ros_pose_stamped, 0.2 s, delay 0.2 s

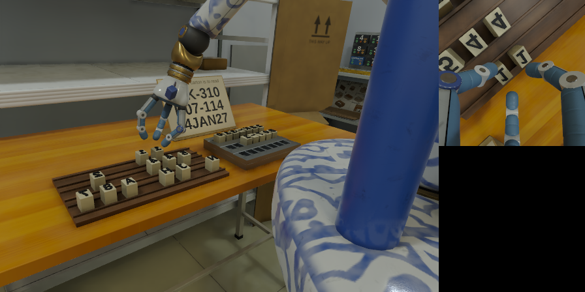R 395 426 73, -22 34 -91, 47 86 20, 41, tips 0 -29 146, 25 14 147, -25 15 146. Base. Camera -266 293 315, 93 -3 -37, -2 -100 5
pose: {position: {x: 0.3955, y: 0.4259, z: 0.0728}, orientation: {x: -0.225, y: -0.952, z: -0.143, w: 0.151}}
gripper: {position: 0.0414}
thumb: {thumb_x: 0.0000, thumb_y: -0.0287, thumb_z: 0.1465}
index: {index_x: 0.0245, index_y: 0.0139, index_z: 0.1465}
middle: {middle_x: -0.0251, middle_y: 0.0149, middle_z: 0.1461}
base: {forward: 0.0000, left: 0.0000, turn_left: 0.000}

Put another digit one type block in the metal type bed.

pose: {position: {x: 0.3915, y: 0.4303, z: 0.0500}, orientation: {x: -0.225, y: -0.952, z: -0.144, w: 0.151}}
gripper: {position: 0.0387}
thumb: {thumb_x: 0.0000, thumb_y: -0.0257, thumb_z: 0.1465}
index: {index_x: 0.0225, index_y: 0.0129, index_z: 0.1465}
middle: {middle_x: -0.0241, middle_y: 0.0139, middle_z: 0.1461}
